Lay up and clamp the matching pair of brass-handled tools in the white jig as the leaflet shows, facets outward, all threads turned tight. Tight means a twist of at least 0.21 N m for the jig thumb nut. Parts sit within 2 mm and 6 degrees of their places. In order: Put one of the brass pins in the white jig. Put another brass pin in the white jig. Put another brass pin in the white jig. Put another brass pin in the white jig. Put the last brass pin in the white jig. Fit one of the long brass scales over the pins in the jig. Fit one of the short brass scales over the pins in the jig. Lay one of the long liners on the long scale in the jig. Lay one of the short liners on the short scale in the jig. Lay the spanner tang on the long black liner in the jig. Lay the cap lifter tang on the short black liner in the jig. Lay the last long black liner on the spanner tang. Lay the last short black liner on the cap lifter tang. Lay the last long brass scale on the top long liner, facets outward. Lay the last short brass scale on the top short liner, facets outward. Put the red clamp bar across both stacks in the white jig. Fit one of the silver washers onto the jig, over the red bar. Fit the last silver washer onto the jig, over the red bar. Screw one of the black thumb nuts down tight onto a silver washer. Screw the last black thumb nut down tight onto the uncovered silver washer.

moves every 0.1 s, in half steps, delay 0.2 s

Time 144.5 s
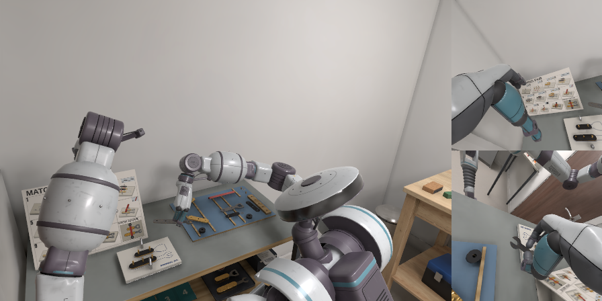C524 R453697505475597495505496400001t524543633i527573635m509556579e562670563 L405609448489597523571524433119t522514652i530370654m506370654e426646339

R460500426501464502500e418498453
R462504425503464501500e416498447
R463512427504466502500e420500445
R468526435502474503500e440512455
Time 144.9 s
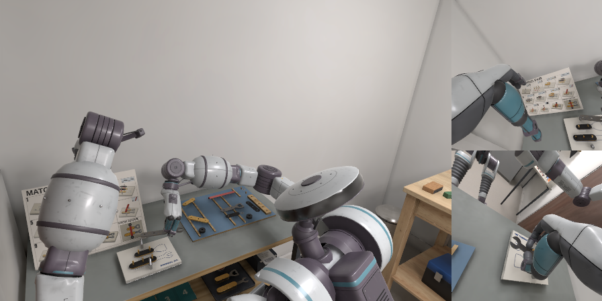C524 R445697489476597489531497405001t524543633i527573635m509556579e544670553 L405609448489597523571524433119t522514652i530370654m506370654e425646339

R475542450501486502500e461520468
R487542473e480518484
R496528490
R500514500
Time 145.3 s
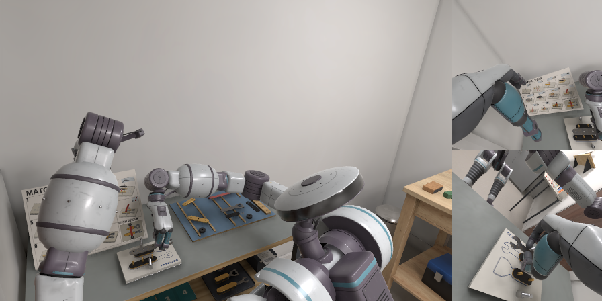C524 R438704476477597487546499411001t524543633i527573635m509556579e535673546 L405609448489597523571524433119t522514652i530370654m506370654e425646339

hold
hold
hold
R502502499500496500500
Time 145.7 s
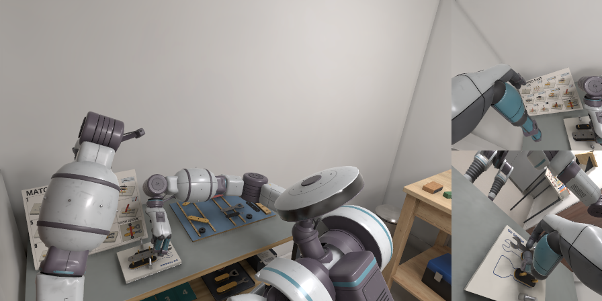C524 R438707476477596487546499411001t524543633i527573635m509556579e535674546 L405609448489597523571524433119t522514652i530370654m506370654e426646339

R503504498500494500500
hold
R500502500
hold
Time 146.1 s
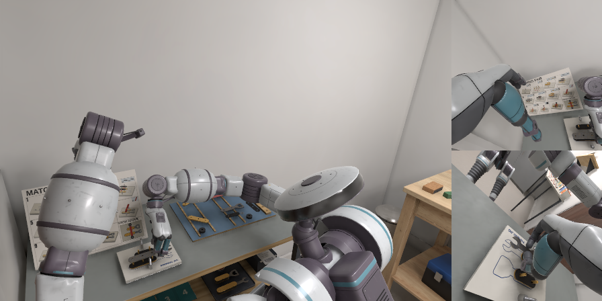C524 R439707475477596486548499412001t524543633i527573635m509556579e535675545 L405609448489597523571524433119t522514652i530370654m506370654e425646339

R500504500
R500504500
R500506500
R501506502
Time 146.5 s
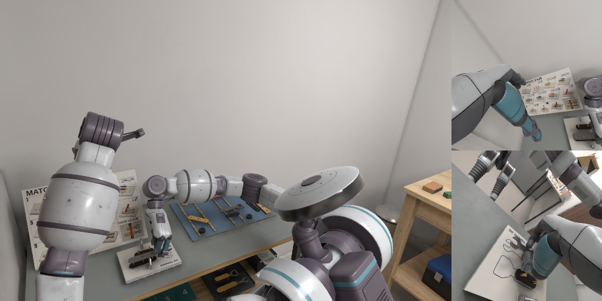C524 R439708475478597487548499412001t524543633i527573635m509556579e535675545 L405609448489597523571524433119t522514652i530370654m506370654e426646339

R501506502
R500504500
hold
hold
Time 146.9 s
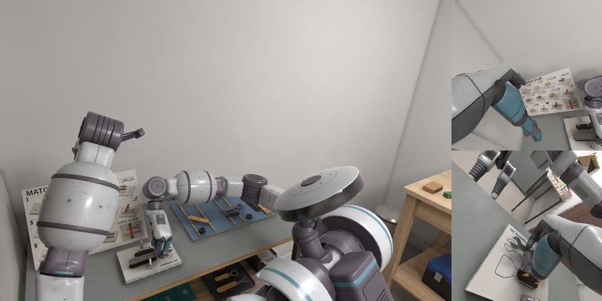C524 R439709475478597487548499412001t524543633i527573635m509556579e535676545 L405609448489597523571524433119t522514652i530370654m506370654e426646339

hold
R500506500
R502514499
R502518499500502500500
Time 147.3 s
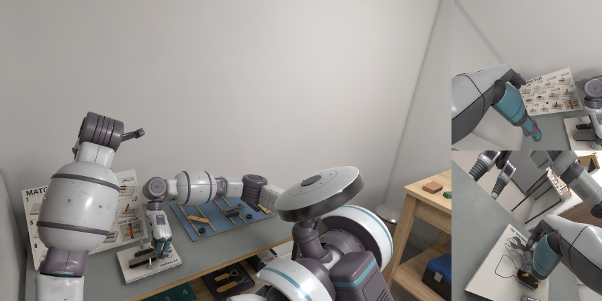C524 R439710475477597487548499412001t524543633i527573635m509556579e535676545 L405609448489597523571524433119t522514652i530370654m506370654e425646339

R500514500
R500508500
hold
R502500499
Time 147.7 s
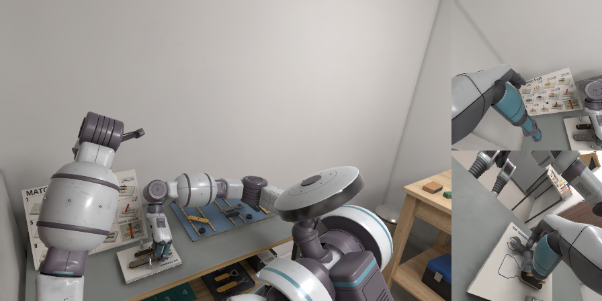C524 R439713475477597487547499412001t524543633i527573635m509556579e535678545 L405609448489597523571524433119t522514652i530370654m506370654e426646339

hold
Rt502510495i502491496
Rt501504499i501497499
Rt500499500i500501500
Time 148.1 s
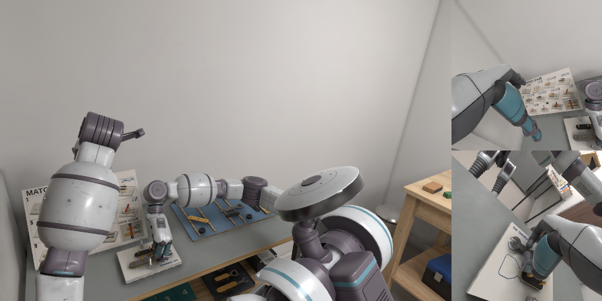C524 R439713475477597487547499412001t524543633i527573635m509556579e535678545 L405609448489597523571524433119t522514652i530370654m506370654e425646339

hold
R500500500t500498500
Rt500498500i500502500m500500501
Rt500498500i500503500m500499507
Rm500498509
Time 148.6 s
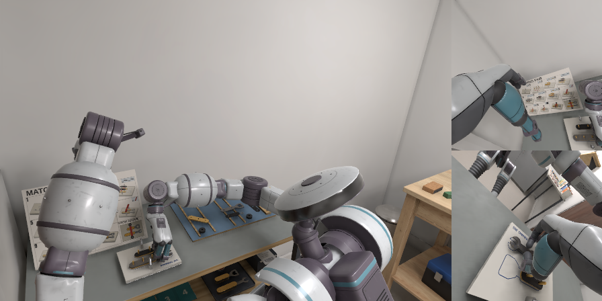C524 R439713475477596487547499412004t524541634i527574635m509556579e535678546 L405609448489597523571524433119t522514652i530370654m506370654e426646339

Rm500499509
Rm500500507
R500496500
R500480500e498480501
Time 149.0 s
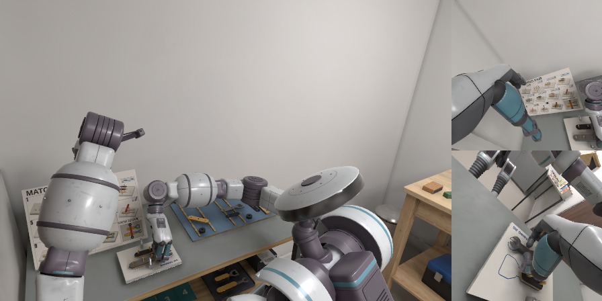C524 R439713475477596487547499412005t524540634i527576635m509554590e535678546 L405609448489597523571524433119t522514652i530370654m506370654e425646339

R503460505m500500501
R521446525501500497500
R540446548
R556460569501500494500e552476540
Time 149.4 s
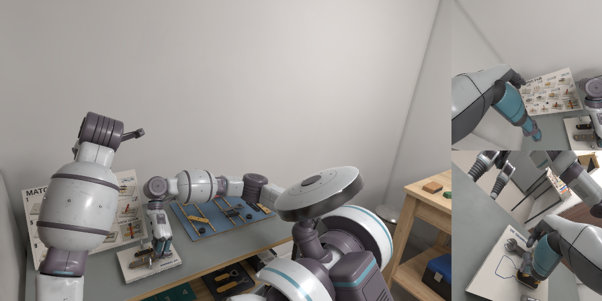C524 R440706477478597487547499412006t524540634i527577635m509554592e536674547 L405609448489597523571524433119t522514652i530370654m506370654e425646339

R564482582503500493500e559484543
R568494587503500493500e563494543
R569500586502500492500e566500541
R571500585504500491500e567498538
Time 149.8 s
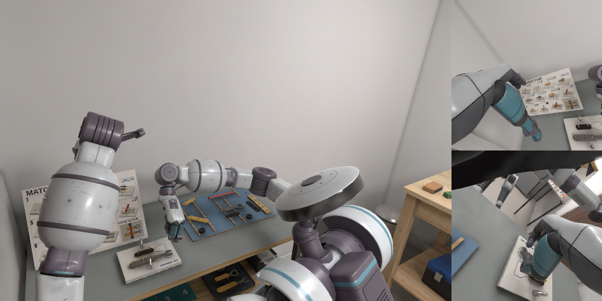C524 R453701493481598489547499412006t524540634i527577635m509554593e549671556 L405609448489597523571524433119t522514652i530370654m506370654e426646339

R569500586504500491500e565498535
R569500586504498491500e565496532
R569502586504498491500e566494529
R569502586504500491500e564494526
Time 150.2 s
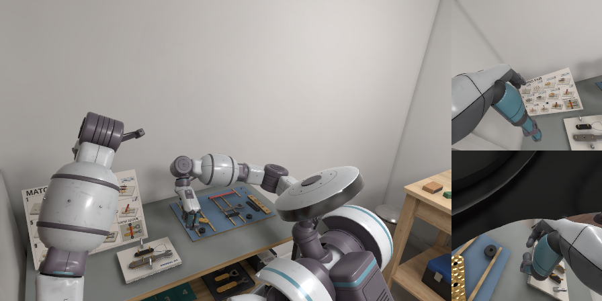C524 R468700511486599491547498412006t524540634i527577635m509554593e563671564 L405609448489597523571524433119t522514652i530370654m506370654e425646339

R569502586504500491500e564498523
R569500586e563498521
R569500586505500492500e564492518
R569500586504500491500e563468517
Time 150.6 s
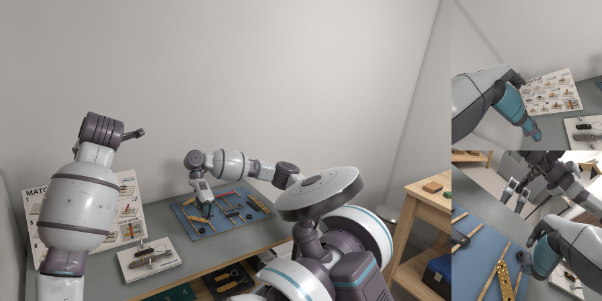C524 R483700530491599492547497412006t524540634i527577635m509554593e578670569 L405609448489597523571524433119t522514652i530370654m506370654e425646339

R569502586504498491500e564460514
R569502586505498492500e560454512
R569502586505500492500e560460509
R568510585505500492500e554462506
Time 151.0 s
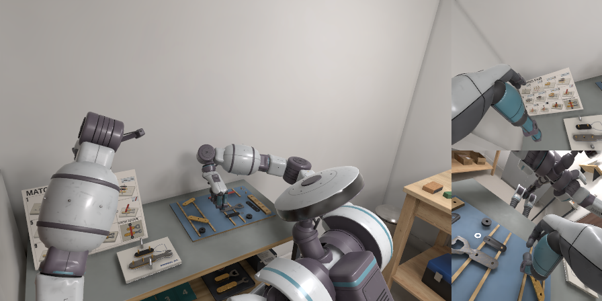C524 R498701548496600495548497412006t524540634i527577635m509554593e592663572 L405609448489597523571524433119t522514652i530370654m506370654e426646339

R564524578503500493500e550466504
R547542555e534472502
R529556534502500496500e520498501
R510548515e506510501
